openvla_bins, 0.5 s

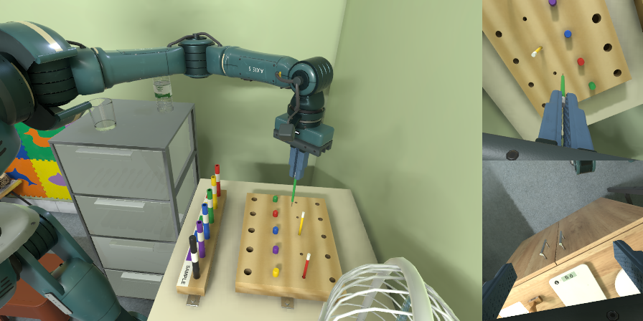R -317 180 27, -2 84 54, 38 -50 78, 110. L 122 26 603, -1 84 54, -70 -39 60, 4. Base. Camera 483, 2 -84 -54

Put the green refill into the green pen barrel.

128 128 128 128 128 128 255 49 93 101 128 128 128 0 128 128 128
